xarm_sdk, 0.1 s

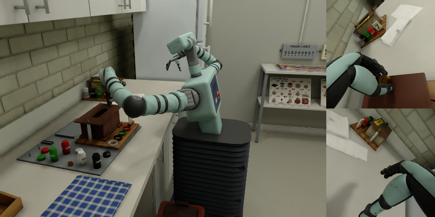R 327 -392 193, 0 0 -100, 100 0 0, 81, tips 13 -10 103, 18 89 104, 3 90 105. L 520 235 141, 0 1 -100, -62 78 1, 18, tips 14 -23 105, 20 -54 105, 5 -54 105. Base. Camera -151 1392 640, 28 -88 -38, -95 -30 -1
right.set_servo_cartesian([327.0, -392.1, 193.0, -179.8, -0.1, 90.0])
right.set_gripper_position(850)
right.move_thumb(12.6, -10.4, 103.3)
right.move_index(17.8, 89.0, 104.3)
right.move_middle(3.4, 89.6, 105.3)
left.set_servo_cartesian([520.5, 235.5, 141.5, 179.3, 0.2, -141.4])
left.set_gripper_position(191)
left.move_thumb(14.1, -23.3, 104.9)
left.move_index(20.3, -53.8, 105.5)
left.move_middle(5.2, -54.3, 105.2)
base.move(0.0, 0.0, 0.0)

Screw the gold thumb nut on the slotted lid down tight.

right.set_servo_cartesian([326.4, -392.0, 193.2, -179.8, -0.1, 90.0])
right.move_thumb(12.6, -10.3, 103.3)
left.set_servo_cartesian([519.2, 235.9, 142.1, 179.8, 0.1, -114.4])
left.set_gripper_position(236)
left.move_thumb(14.7, -21.9, 104.9)
left.move_index(19.3, -56.9, 105.5)
left.move_middle(5.2, -57.0, 105.2)
base.move(-0.1, 0.1, 0.0)
